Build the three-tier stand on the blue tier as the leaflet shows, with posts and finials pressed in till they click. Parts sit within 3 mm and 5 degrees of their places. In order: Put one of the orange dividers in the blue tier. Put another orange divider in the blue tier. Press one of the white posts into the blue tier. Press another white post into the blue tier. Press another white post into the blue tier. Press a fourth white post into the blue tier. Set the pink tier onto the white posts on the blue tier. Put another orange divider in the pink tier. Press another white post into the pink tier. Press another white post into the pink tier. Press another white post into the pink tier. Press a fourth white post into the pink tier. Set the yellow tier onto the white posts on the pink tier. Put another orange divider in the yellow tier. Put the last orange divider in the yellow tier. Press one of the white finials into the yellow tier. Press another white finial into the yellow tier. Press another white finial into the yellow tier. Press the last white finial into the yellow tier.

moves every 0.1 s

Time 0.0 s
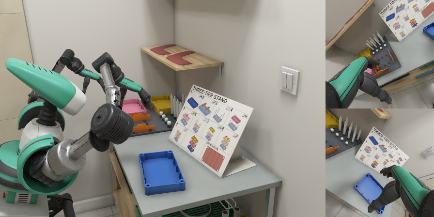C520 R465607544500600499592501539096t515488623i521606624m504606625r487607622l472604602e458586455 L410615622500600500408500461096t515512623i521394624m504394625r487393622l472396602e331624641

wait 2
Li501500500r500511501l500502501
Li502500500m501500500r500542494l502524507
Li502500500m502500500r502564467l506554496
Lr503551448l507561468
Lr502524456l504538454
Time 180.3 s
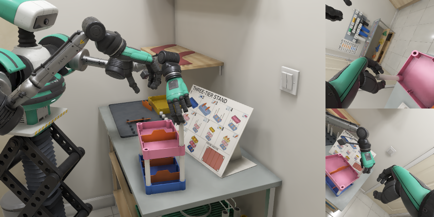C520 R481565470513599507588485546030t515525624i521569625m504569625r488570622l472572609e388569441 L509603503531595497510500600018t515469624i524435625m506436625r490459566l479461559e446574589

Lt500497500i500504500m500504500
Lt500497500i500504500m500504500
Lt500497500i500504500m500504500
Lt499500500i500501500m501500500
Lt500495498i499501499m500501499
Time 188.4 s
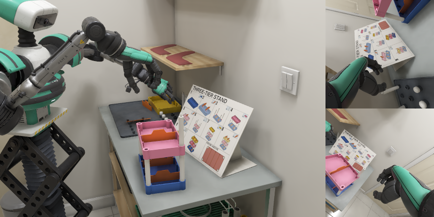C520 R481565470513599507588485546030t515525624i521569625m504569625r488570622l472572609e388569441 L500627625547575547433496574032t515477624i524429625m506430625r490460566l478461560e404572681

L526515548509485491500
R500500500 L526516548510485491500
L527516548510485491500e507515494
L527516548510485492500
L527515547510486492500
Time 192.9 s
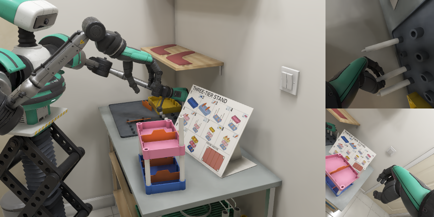C520 R481565470513599507588485546030t515525624i521569625m504569625r488570622l472572609e388569441 L526646677535546582408500539013t515469624i524441625m506440625r490460563l479461557e412592671

Li499503499r500499498l500499498
Lr500499498
L500498500t500495499r500499498l500499498
L500496500r500499498
L499492500
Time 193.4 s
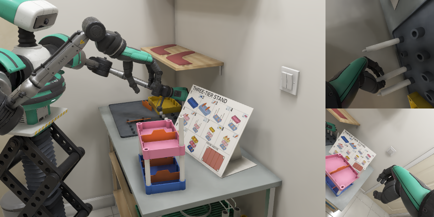C520 R481565470513599507588485546030t515525624i521569625m504569625r488570622l472572609e388569441 L526645677535546582408500539013t515469624i523442625m506440625r490459560l479460554e412591671

L499488500l500500499
L497484496t500494499i500502500m500504498r500499499
L494480488500501500500
L488480476500503501500
L482480465500505501500t500494498r500500499
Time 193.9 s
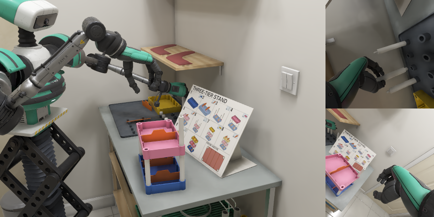C520 R481565470513599507588485546030t515525624i521569625m504569625r488570622l472572609e388569441 L523636670537546581409500542012t515469625i524442625m506440625r490458559l478460554e410587674

L478480457500506502500t500493498l500499499
L477480454500506502500m500504498
L477481453500506502500r500500499
L477481453501506502500
L477481453501506502500
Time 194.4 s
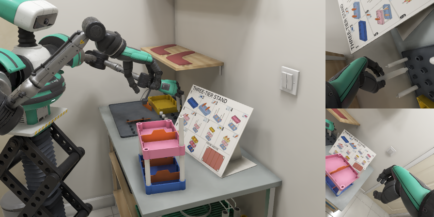C520 R481565470513599507588485546030t515525624i521569625m504569625r488570622l472572609e388569441 L511627646544547576414497552012t515468624i524442625m506440625r490458558l478459553e408582677

L477481453500506501500
L476481453500506501500e505502497
L476481453500506502500e508505494
L476480453500506502500e511509491
L477481453500506502500
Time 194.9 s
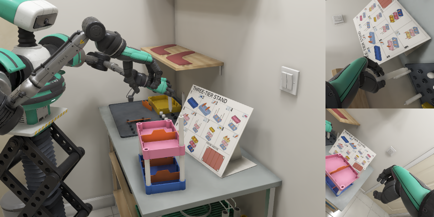C520 R481565470513599507588485546030t515525624i521569625m504569625r488570622l472572609e388569441 L499617622551548571421495561012t515468624i524442625m506440625r490458558l478459553e410584675

L477481453500506502500
L477481453501506502500
L476481453501506502500
L476481453500506502500
L476481453500506501500
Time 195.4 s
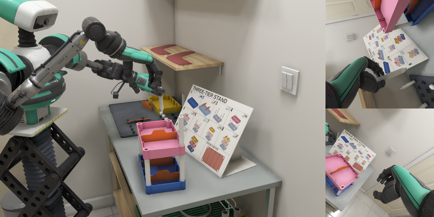C520 R481565470513599507588485546030t515525624i521569625m504569625r488570622l472572609e388569441 L488607598557549565428492569012t515468624i524442625m506440625r490458558l478459553e420594664

L476481453500506501500
L476481453500506502500
L477481453500506502500e525509457
L482481455500506501500e524504456
L492481458500505500500
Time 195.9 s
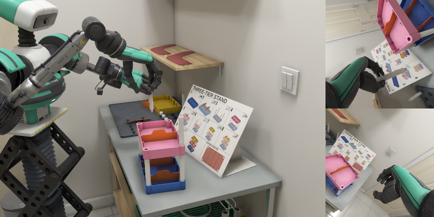C520 R481565470513599507588485546030t515525624i521569625m504569625r488570622l472572609e388569441 L477597574563550559436491576012t515468624i524442625m506440625r490458558l478459553e432600644

L507485464499503499500
L524490471498502498500
L537499478498501497500
L542507483498500496500
L538511488
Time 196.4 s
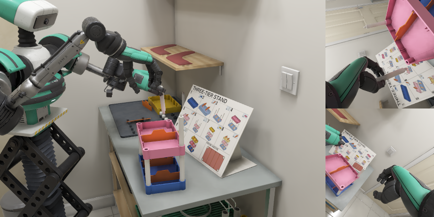C520 R481565470513599507588485546030t515525624i521569625m504569625r488570622l472572609e388569441 L492596561566548557437495577012t515468624i524442625m506440625r490458558l478459553e438600630

L528510492499501498500
L517507496499501498500
L507503499
hold
hold
